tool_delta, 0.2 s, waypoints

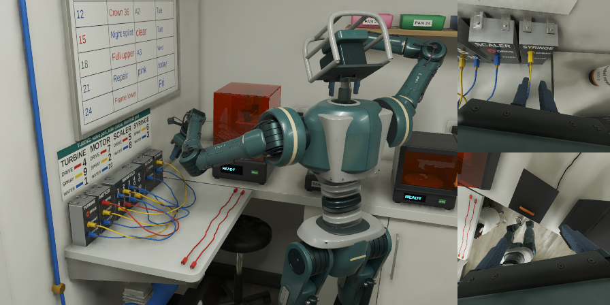R 461 346 1759, 0 100 0, 91 0 42, 110. L -214 628 1766, -45 86 24, 47 0 88, 22. Base. Camera 773, 1 33 95, 100 -2 0

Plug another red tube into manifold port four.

R500500500 L420525459474499545500 B500500500
